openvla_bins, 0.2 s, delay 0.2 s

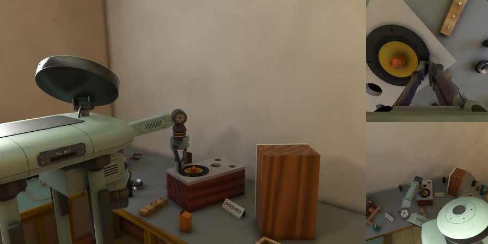R -13 215 1521, 3 98 21, -97 -2 24, 7. Base. Camera 701, -3 -98 -21

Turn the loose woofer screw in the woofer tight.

129 128 127 130 191 142 36 128 128 128
